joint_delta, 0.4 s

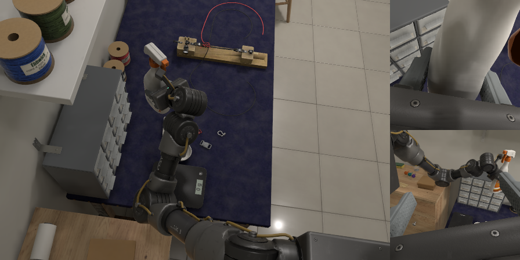R joints 59 33 -18 120 -63 34 -114, 415 -80 649, -23 97 -7, 91 24 34, 110. L joints 25 36 -3 111 4 -97 41, 589 540 400, 55 55 -62, 71 -71 0, 56. Torso joints 891. Camera -13 397 1295, 47 0 -88, 13 -99 6

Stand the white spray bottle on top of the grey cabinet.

R499501502502501501501500 L507541593454513492457490
